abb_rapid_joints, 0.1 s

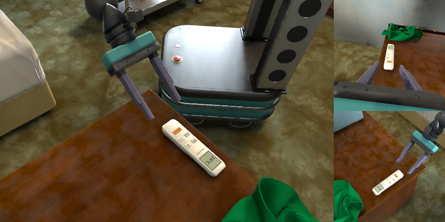R joints -52 68 90 56 -71 76, 245 596 67, -56 56 -62, 70 71 0, 74. Torso joints 462. Camera 231 1012 561, 1 -63 -78, -100 -5 3
MoveAbsJ [-52.3,67.8,89.9,55.7,-71.2,76.2], vmax, fine, tool0;
g_MoveTo 74.0;
Set_torso [462.1];

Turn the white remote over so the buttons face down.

MoveAbsJ [-54.0,66.4,100.6,56.4,-69.5,75.5], vmax, fine, tool0;
g_MoveTo 71.0;
